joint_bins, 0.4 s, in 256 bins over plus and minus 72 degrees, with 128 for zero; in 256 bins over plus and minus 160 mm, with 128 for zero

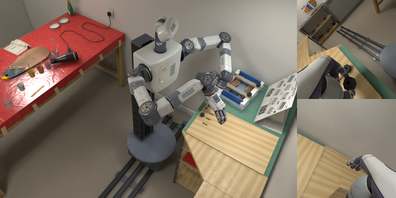R joints 102 30 -75 104 -110 97 -110, 552 -74 1222, 0 0 -100, 100 0 0, 96, tips 15 -12 123, 21 106 124, 4 106 125, -13 107 122, -28 104 102. L joints 57 77 -77 126 102 -52 -54, 354 219 926, 1 0 -100, 2 100 0, 15, tips 15 -26 124, 15 -67 125, 7 -43 67, -10 -40 60, -21 -40 54. Torso joints 742. Base. Camera 934 -936 2296, -49 46 -74, 68 73 1

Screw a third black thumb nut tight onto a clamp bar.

128 128 128 128 128 128 128 255 128 128 128 128 128 128 128 128 128 128 128 128 128 128 128 122 163 128 135 133 153 144 0 128 128 128 128 128 128 128 128 127 128 127 127 128 127 126 128 128 128 128
